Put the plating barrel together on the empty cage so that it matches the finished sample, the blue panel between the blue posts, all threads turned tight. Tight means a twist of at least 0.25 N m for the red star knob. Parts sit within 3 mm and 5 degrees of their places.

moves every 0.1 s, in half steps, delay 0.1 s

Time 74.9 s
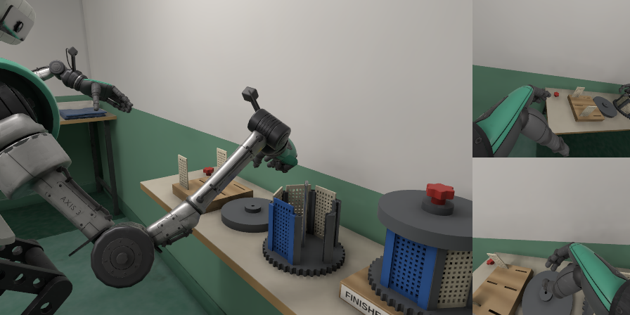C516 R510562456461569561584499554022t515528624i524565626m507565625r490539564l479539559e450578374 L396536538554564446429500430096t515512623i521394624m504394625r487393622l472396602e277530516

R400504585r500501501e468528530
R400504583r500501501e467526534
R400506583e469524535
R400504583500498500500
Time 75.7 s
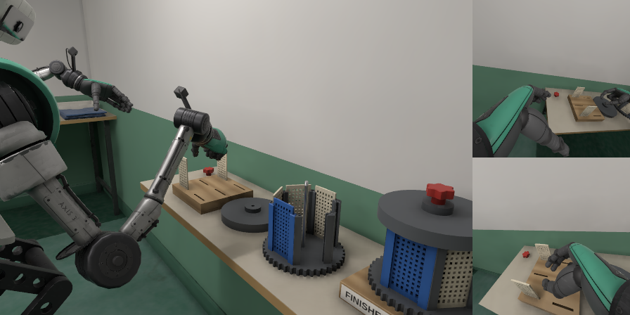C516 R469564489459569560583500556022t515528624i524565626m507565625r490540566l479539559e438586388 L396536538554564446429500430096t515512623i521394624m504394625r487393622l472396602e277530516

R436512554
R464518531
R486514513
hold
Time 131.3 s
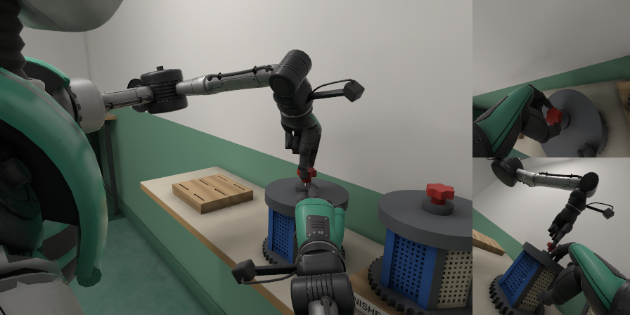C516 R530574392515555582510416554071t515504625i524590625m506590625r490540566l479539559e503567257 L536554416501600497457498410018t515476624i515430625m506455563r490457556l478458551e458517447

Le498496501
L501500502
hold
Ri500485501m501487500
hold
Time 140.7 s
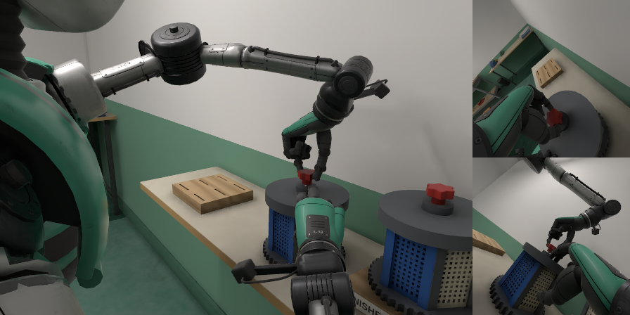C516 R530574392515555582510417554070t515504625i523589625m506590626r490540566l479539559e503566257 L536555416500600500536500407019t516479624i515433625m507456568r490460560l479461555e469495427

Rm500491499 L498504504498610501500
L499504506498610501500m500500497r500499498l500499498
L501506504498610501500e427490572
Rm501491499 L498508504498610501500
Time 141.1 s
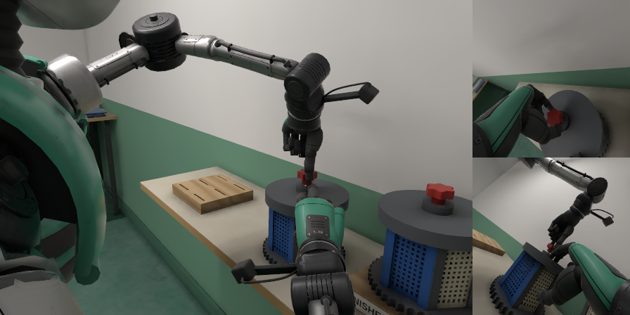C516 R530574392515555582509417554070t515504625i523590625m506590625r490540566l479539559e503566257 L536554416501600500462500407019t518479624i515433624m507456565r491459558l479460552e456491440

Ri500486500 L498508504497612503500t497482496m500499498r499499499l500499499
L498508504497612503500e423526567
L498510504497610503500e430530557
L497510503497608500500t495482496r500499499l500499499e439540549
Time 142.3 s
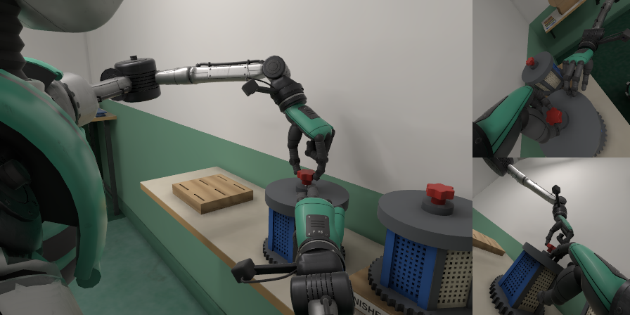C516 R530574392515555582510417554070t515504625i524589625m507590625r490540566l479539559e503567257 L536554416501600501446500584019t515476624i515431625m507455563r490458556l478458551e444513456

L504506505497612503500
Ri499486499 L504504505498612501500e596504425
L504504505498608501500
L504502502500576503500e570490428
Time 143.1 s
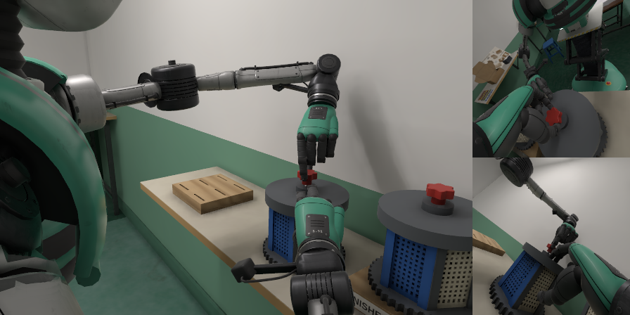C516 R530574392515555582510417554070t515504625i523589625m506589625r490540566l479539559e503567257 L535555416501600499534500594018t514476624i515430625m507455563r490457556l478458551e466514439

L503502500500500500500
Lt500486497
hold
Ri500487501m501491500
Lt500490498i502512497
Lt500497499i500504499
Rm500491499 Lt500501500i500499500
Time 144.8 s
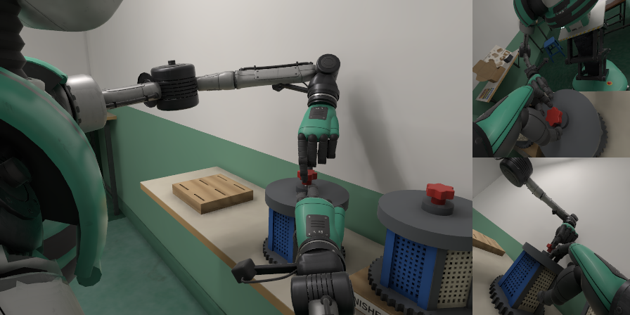C516 R530574392515555582510416554070t515504625i524589626m506589625r490540566l479539559e503566257 L536555416501600500522500597028t515483624i515423625m507457573r490460563l479460557e463514442

L500504503500382500500r500500502
L498502501500378500500m500500501r500500502l500500502
L500502500500380500500r500500502e407474554
L502500499500382497500
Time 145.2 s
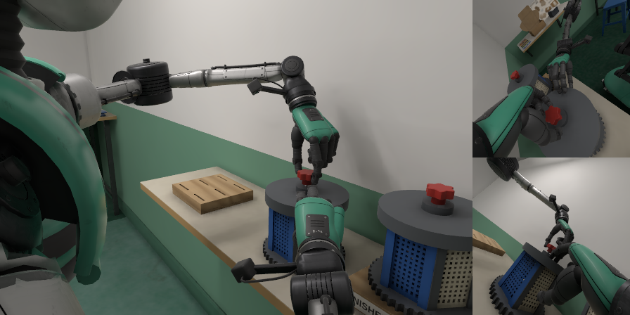C516 R530574392515555582510417554070t515504625i524589625m506589625r490540566l479539559e503566257 L536555417499600501445499583029t515483624i515423625m506457574r490460565l478461559e444511456

L500500500500390497500e437446520
Rm500492500 L500500500500400497500
Ri500487500 L501500502502404499500
L503502503502404499500e499448483
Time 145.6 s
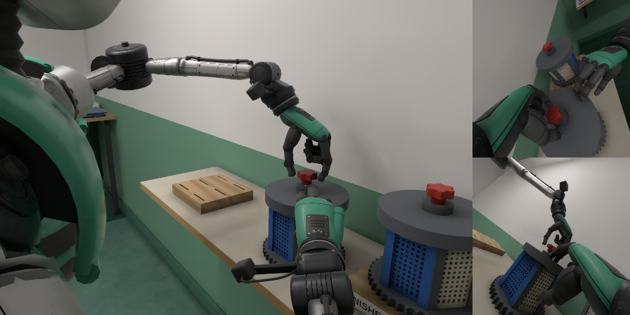C516 R530574392515555582510417554070t515504625i524589625m506589625r490540566l479539559e503566257 L536555416500600500404500527029t515483624i515423625m506457574r490460566l478461559e435501457

L504500502503400497500e516438469
Ri499487501m501492500 L503498503504392499500
L503496503504384499500e554442443
L503498503504380499500
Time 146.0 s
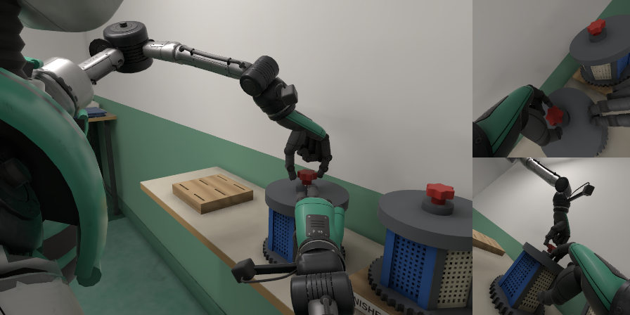C516 R530574392515555582510417554070t515504625i524589626m507590625r490540566l479539559e503567257 L536555416500600499410499457029t515483624i515423625m506457574r490460566l478461559e441490450

L503498503504378499500e581464422
Rm500492500 L501498502504378499500
L503496500504378502500e584498417
L502498499504378502500
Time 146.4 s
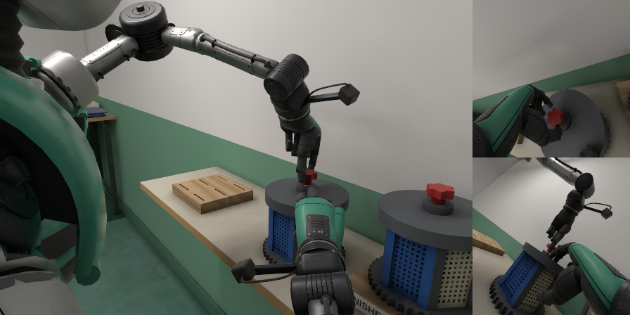C516 R530574392515555582510417554070t515504625i524590626m507590625r490540566l479539559e503566257 L536555416502600499472499404029t515484624i515423625m506457574r490460566l478461559e457486436

Ri499487500 L502498499503378503500e575526421
L502500499501378502500
L502500499501384502500
L500502497501422502500
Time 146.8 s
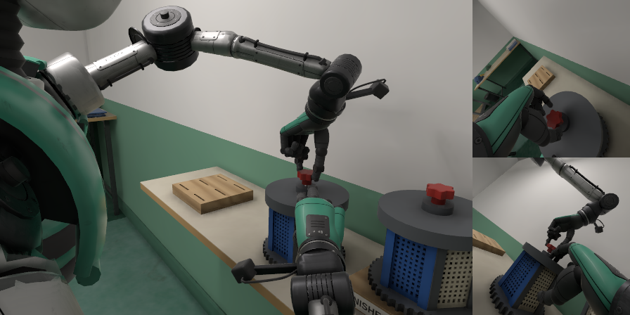C516 R530574392515555582510417554070t515504625i524590626m507590625r490540566l479539559e503566257 L536555416501600499552499415029t515484624i515423625m506457574r490460566l478461559e470493422

L502500499501466502500
Ri499487499m499491499 L500500500
hold
hold
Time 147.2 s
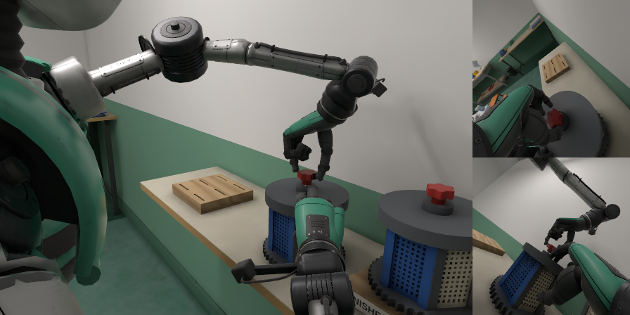C516 R530574392515555582510417554070t515504625i523589625m506589625r490540566l479539559e503566257 L536555416500600500565500424029t515484624i515423625m506457574r490460566l478461559e472495420

Ri500487500 Lt500495500i499504500
Lt500490500i499510500
Lt500489500i500511500
Rm501492500 Lt500501500i500503500
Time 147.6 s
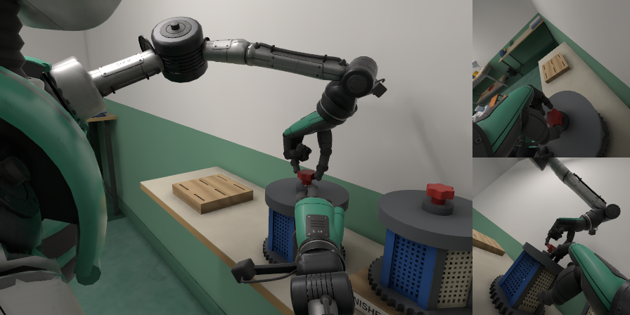C516 R530574392515555582510417554070t515504625i524589625m506589625r490540566l479539559e503566257 L536555416500600500564500423020t515479625i515430625m507457574r490460566l478461559e472495420

Lt501496499i501502499m500500499r500500499
Lt501489497i502508497m500500497r500500497l501500497
Rm500491500 Lt501483496i502513496
Lm500500497r500500497
L501500502500518500500t501482496i501513497m500500497r500500497l501499498e489486506
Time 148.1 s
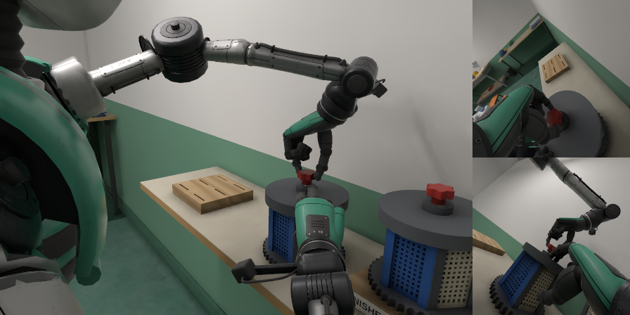C516 R530574392515555582510417554070t515504625i524589625m507590625r490540566l479539559e503566257 L536555416500600500564500423019t515478624i516432624m507457571r490460562l479461556e472496420

L501500504500558500500m500500497l501499498
L501502504498592501500m500500497r500500497l500500498e457458542
Ri499486501 L499502506498608501500m500500497l500500498
L499504506498610501500t501483496m500500497r500499497l500500498e438466563
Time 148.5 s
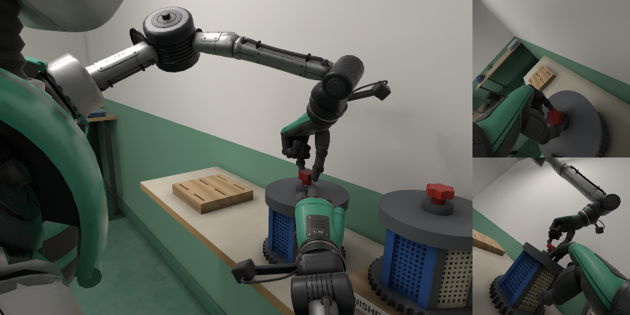C516 R530574392515555582510417554071t515504625i524590625m507590625r490540566l479539559e503567257 L536555416501600500517500401019t516478624i515432624m507457567r490460559l479460554e465489427

L499504506498610501500
Ri499486500 L499506506498610501500t499482496m500500497l500499498e430490572
L499508506498612501500m500499498r499499498
L499508506497612503500e423512573
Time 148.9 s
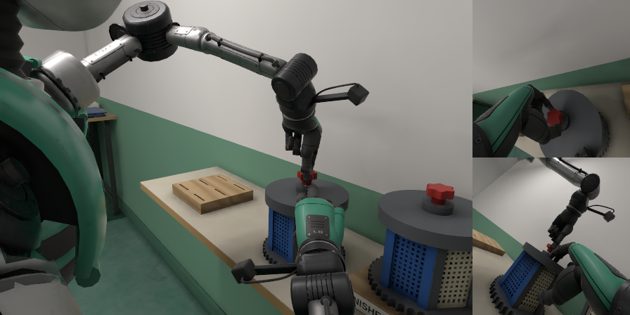C516 R530574391515555582510417554070t515504625i524590626m507590625r490540566l479539559e503566257 L536555416501600500444500417019t518479624i515433624m507456564r490459557l479459552e452486440

L498508504497612503500e424524569
L498510504497610503500t496483496m500499499r500499499l500499499e431536564
Ri499486499 L498510504497608500500e438546557
L499510506496606501500e458550544
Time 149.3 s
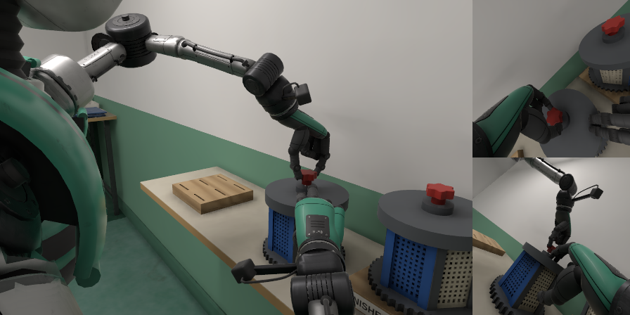C516 R530574392515555582510417554070t515504625i524589626m506590625r490540566l479539559e503566257 L536554415500600500402500478019t518477624i515431624m507455563r490458556l478458551e439492452

L499510506496600501500i502515496
Rm500490499 L501510504496596501500
Re502498499 L500510503498598501500e512584521
L501510504498604501500e530584509
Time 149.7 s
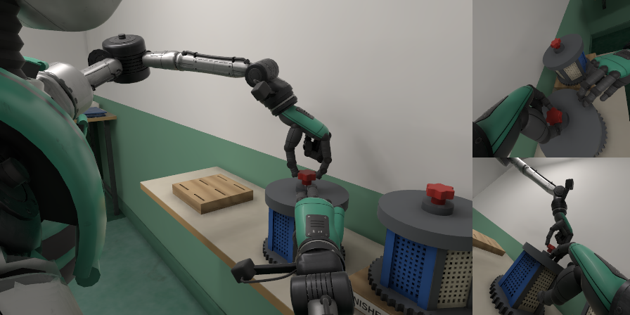C516 R530574392515555582509417554070t515504625i523589625m506589625r490540566l479539559e503566257 L536554415501600501410500544019t517477624i515431624m507455563r490457556l478458551e436503458

Ri500486500 L501510504497608503500
L501508504497610503500
L504506505497612503500
L504506505497612503500e592518441
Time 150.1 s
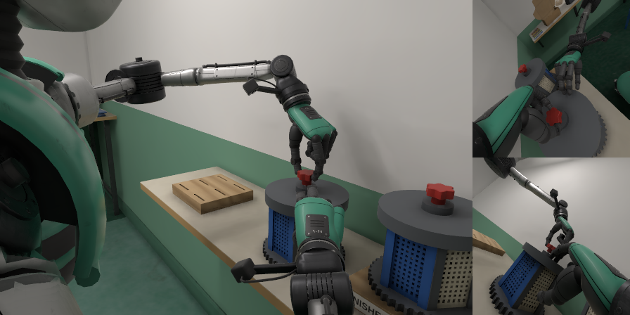C516 R530573392515555582510417554070t515504625i524589625m506589625r490540566l479539559e503567257 L536554416501600501463499593019t516477624i515431624m507455563r490457556l478458551e448514454

L504504505497612503500
Rm500491499 L505502503498610501500t497485497i503515497e595496411
Ri499487500 L504502502498578501500
L504502502498536501500
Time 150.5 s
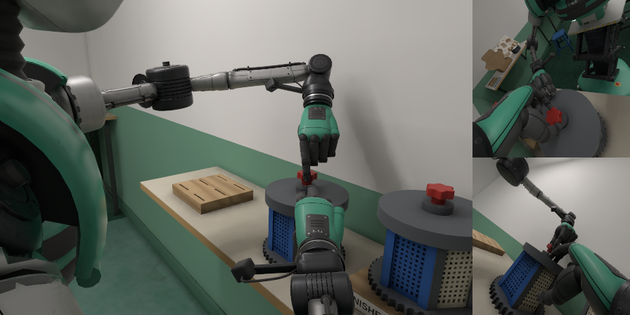C516 R530573392515555582510417554070t515504625i524589625m506589625r490540566l479539559e503567257 L536555416501600500531500595019t516476624i516430625m507455563r490457556l478458551e465514440

hold
hold
Rm500492500 L503504500501500502500i502517495
Lt499492498i501510498
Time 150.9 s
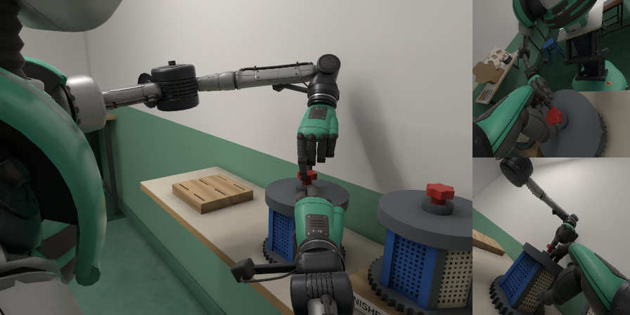C516 R530573392515555582510417554070t515504625i523589625m506589625r490540566l479539559e503566257 L535555416501600499534501594019t515476624i516430625m507455563r490457556l478458551e466514439

Lt500499500i500502500
Ri500487501 Lt500501500i500499500
Lt500501500i500498500
Lt500501500i500498500
Lt500502500i500498500
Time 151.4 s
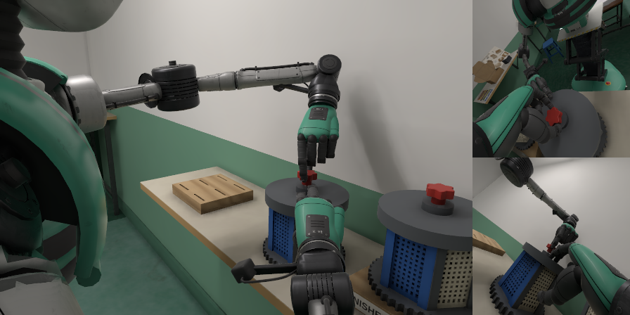C516 R530574392515555582510417554070t515504625i524590626m506590625r490540566l479539559e503566257 L536555416500600500534500594023t515479624i516427625m507455563r490457556l478458551e466514438

L503500500t500506500i500495500m500501503r500501502l500501502
Ri499486500 Lt500505500m500502507r500501504l500501503
Li499497500m500502507r500502508l501502506
Lm500501507r500501506l500501504
L501502502500482500500m500500505
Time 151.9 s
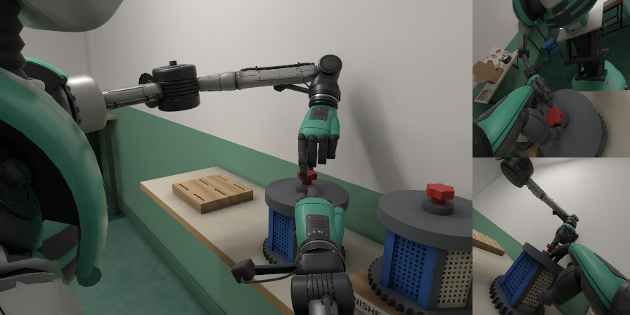C516 R530574392515555582510417554070t515504625i524589626m506590625r490540566l479539559e503566257 L536555416500600500534500594028t515483624i515423625m507457570r490460563l478460556e466514438

Ri499486499 L501504502502440499500r500500502l500500502e446496557
L500504503503400500500r500500502
L498502501500380500500r500500502e394486585
L500504500500378500500l501500501
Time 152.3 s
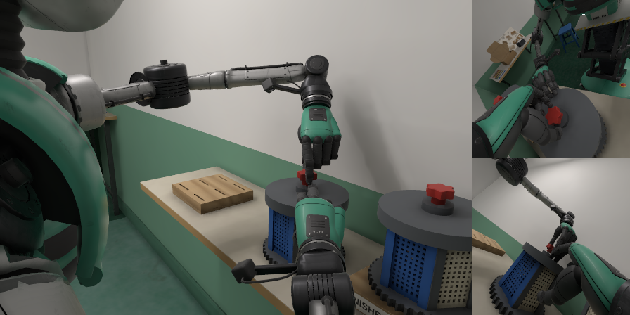C516 R530574392515555582509417554070t515504625i524589625m506589625r490540566l479539559e503566257 L536555416500600501489499599029t515484624i515423625m507457573r490460565l478460558e453513451

L500502500499380498500m500500501r500500501
Ri500487500 L501502502500384497500e425458532
L501500502500392497500l500501501
L501500502502400499500e462438500
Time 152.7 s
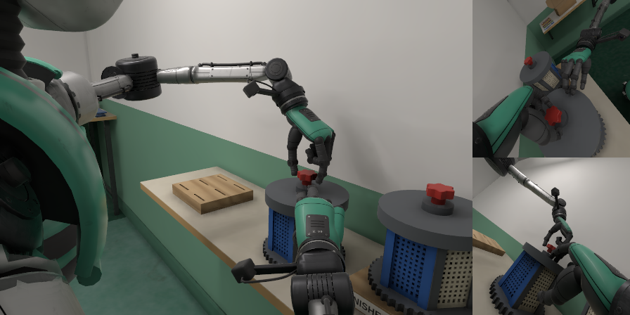C516 R530574392515555582510417554070t515504625i524589625m506589625r490540566l479539559e503566257 L536555417500600500421500561029t515484624i515423625m507457574r490460566l479460558e437506458

L501502502502404499500
L504500502503406497500
L504498502503404497500e518440468
L503498503503394500500
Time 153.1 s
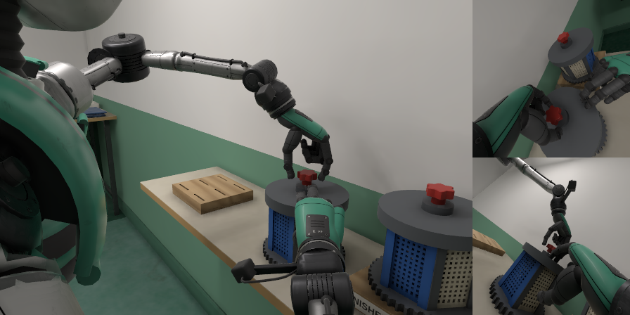C516 R530574392515555582510417554070t515504625i524589625m506589625r490540566l479539559e503566257 L536555416500600499400500500029t515484624i515423625m507457574r490460566l479461559e437495454

L503498503504384499500e556440439
L503498503504378499500
Ri499487500 L503496503504378499500e580466420
L501498502504378502500
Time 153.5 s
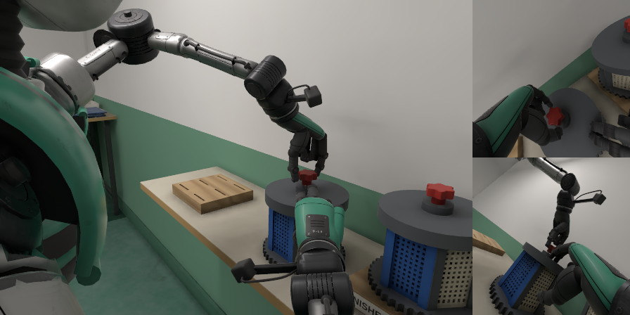C516 R530574392515555582510417554070t515504625i524589625m506589625r490540566l479539559e503566257 L536555416501600499429500429029t515484624i515423625m507457574r490460566l479461559e449486442

L503498500504378502500
L502498499504378502500e581516419
L502498499503378500500
L502498499503378500500e569540429
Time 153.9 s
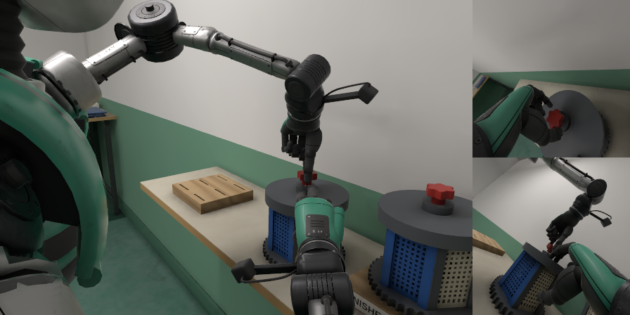C516 R530574392515555582510417554070t515504625i524589625m506589625r490540566l479539559e503566257 L536555416501600499505499400030t514485624i515423625m507457574r490460566l479461559e464488427

L502500499501386502500
L502500496501426502500
hold
hold
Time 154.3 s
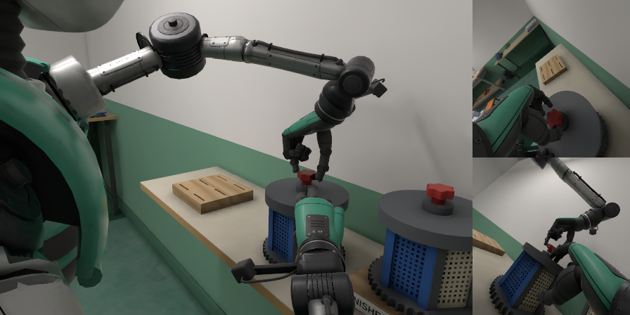C516 R530574392515555582510417554070t515504625i524589625m506589625r490540566l479539559e503567257 L536555416501600500564499424029t515484624i515423625m507457574r490460566l479461559e472495420

Ri499487501
hold
Lt500494500i500505500
Lt500489500i500511500
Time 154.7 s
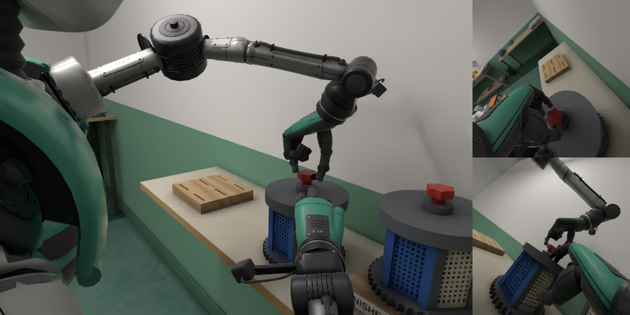C516 R530574392515555582509417554070t515504625i524590626m506590625r490540566l479539559e503566257 L536555416501600500564499423025t515481624i515425625m507457574r490460566l479461559e472495420

Ri500487500 Lt500488500i500512500
Lt501500500i501500500
Lt501495499i501503499m500500499r500500499l500500499
Lt501488497i501510497m500500497r500500497l501500497
Lt501483496i501514496
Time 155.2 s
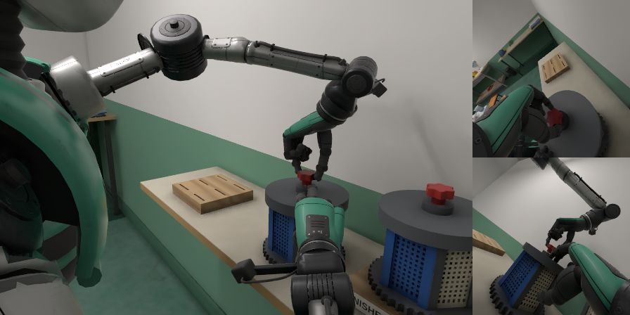C516 R530574392515555582510417554070t515504625i524589626m506590625r490540566l479539559e503566257 L536555416501600500564499423019t515478624i515431625m507457572r490460564l479461557e472495420

Ri499487500 Lm500500497r500500497l501499497
Ri499487499 L501502504498522501500t501482495i502516496m500500497r500500497l501499498
L501502504498562501500m500500497l500500498e470464524
L499502506498594501500t502482496m500500497r500500497l500500498
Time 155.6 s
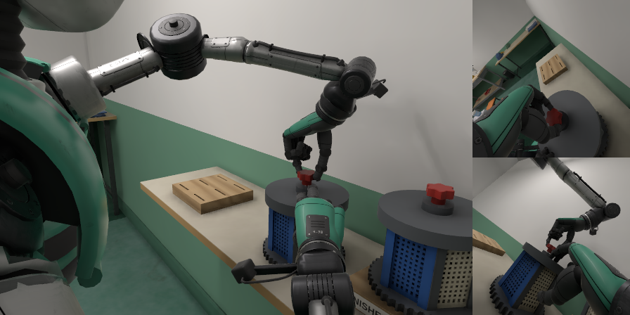C516 R530574392515555582510417554070t515504625i524589625m506590625r490540566l479539559e503566257 L536555416501600499550499413019t515478624i515432625m507457569r490460561l479460555e470492422

L498502504500608500500m500500497l500500498
L499504506498610501500t501481496i503514497m500500497r500499497l500499498
L501506504498612501500e434480568
L501506504498612501500t498480496i502513497m500500497r500499498l500499498
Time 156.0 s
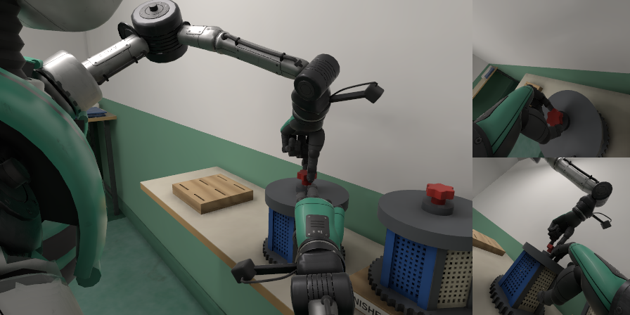C516 R530574392515555582510417554070t515504625i524589625m506590625r490540566l479539559e503566257 L536555416501600499477499403019t517479625i516433625m507457566r490459558l479460552e458486433

L498508504498612501500e424498572
L498510504498612501500e424512572
Ri499486500 L498510504498612501500t498480495m500499499r499499499l500499500
L498510504498610501500
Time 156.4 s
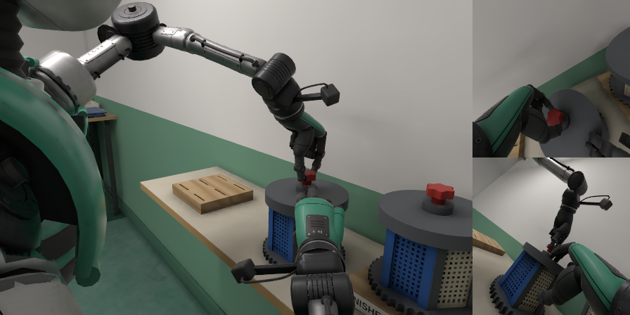C516 R530574392515555582510417554070t515504625i524589625m506590625r490540566l479539559e503566257 L536554415500600500416500446019t517478625i515432625m507456563r490459557l478459551e444487447

L498512504497608503500
Rm500491499 L498512504497606503500e461548541
L499512506496600501500t496483496i502516496m500499500r500499499
L500512503497598500500e495574529
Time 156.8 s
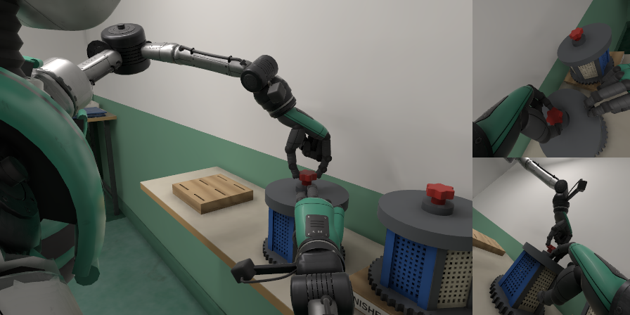C516 R530574392515555582510417554070t515504625i524589625m506590625r490540566l479539559e503566257 L536554415500600500401500514019t517477624i515431625m507456563r490458556l478458551e436496455

L501510502498600501500e518598522
L501510504497604503500e535594508
L501510504497608503500e552568489
L501508504497612503500e569542470
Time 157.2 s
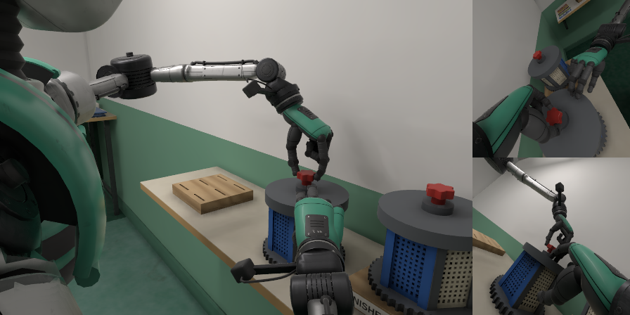C516 R530574392515555582510417554070t515504625i523589625m506590625r490540566l479539559e503567257 L536554416501600501432500574019t516477624i515431625m507455563r490457556l478458551e441512457

Ri500486501 L503508503498614501500e583526453
Rm500491500 L504506505497612503500e592518439
L504506505497612503500
L505504503498608501500e591496412
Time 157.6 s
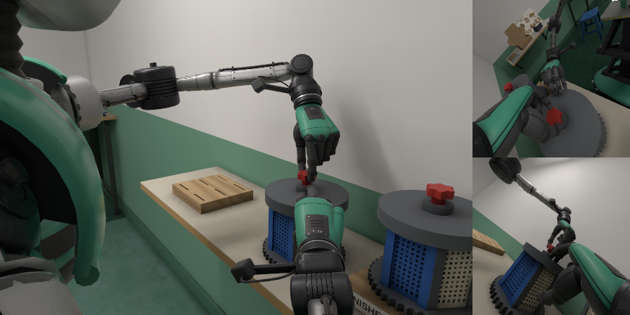C516 R530574392515555582510417554070t515504625i524590626m506590625r490540566l479539559e503567257 L536555416501600500502500600019t515476624i515430625m507455563r490457556l478458551e458516447

L504504502498574501500
L504502502500534500500
Ri499486500
hold
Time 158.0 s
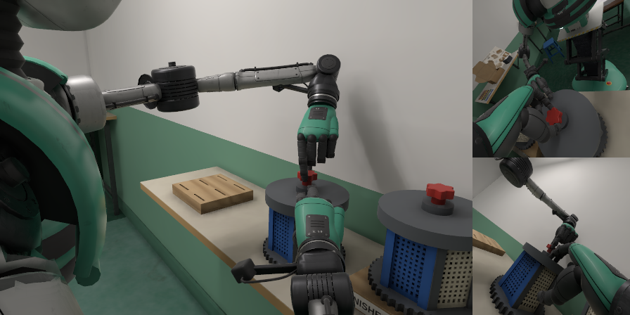C516 R530574392515555582510417554070t515504625i524589626m506589625r490540566l479539559e503566257 L536555416501600499535501594019t515476624i515430625m507455563r490457556l478458551e466515439

Ri499486499 L503504500501500502500
Lt499491498i502510498
Ri500486499 Lt500499500i500501500
Lt500501500i500499500
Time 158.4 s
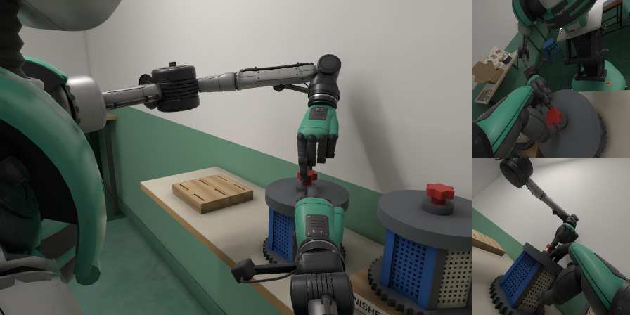C516 R530574392515555582510417554070t515504625i524589625m506589625r490540566l479539559e503566257 L536555416500600499535500594020t515477624i515429626m507455563r490457556l478458551e466515438

Lt500501500i500499500
Lt500502500i500498500
L503502500t500503500i500498500
Lt500506500i500494500m500501504r500501502l500501501
Li500495500m500502507r500502506l501502505
